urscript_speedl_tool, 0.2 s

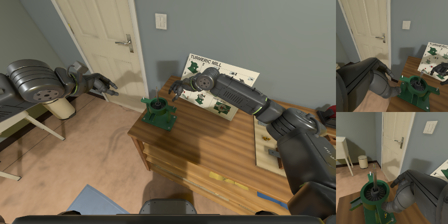R 19 388 443, -53 84 -16, -32 -3 95, 27, tips 13 12 104, 13 66 105, 5 36 61, -9 34 52, -18 32 48. L -197 274 346, 60 77 22, 34 0 -94, 15, tips 13 -20 105, 13 -59 105, 6 -37 63, -8 -34 55, -18 -33 50. Base. Head 0 49. Camera 597, 0 76 65, 100 0 0

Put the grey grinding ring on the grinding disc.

speedl(in_tool([-0.055, -0.135, -0.173, -0.39, 0.10, 0.54]), a=5) # right
rq_move(169) # right
set_thumb([0.000, 0.000, 0.000]) # right
set_index([-0.005, 0.004, 0.000]) # right
set_middle([0.000, 0.000, 0.005]) # right
set_ring([0.000, -0.002, 0.005]) # right
set_little([0.000, 0.000, 0.000]) # right
speedl(in_tool([0.002, 0.001, 0.000, 0.00, 0.00, 0.00]), a=5) # left
rq_move(206) # left
set_thumb([0.000, 0.000, 0.000]) # left
set_index([0.000, 0.000, 0.000]) # left
set_middle([0.000, 0.000, 0.000]) # left
set_ring([0.000, 0.000, 0.000]) # left
set_little([0.000, 0.000, 0.000]) # left
set_base([0.000, 0.000, 0.00])
set_head([0.00, 0.00])
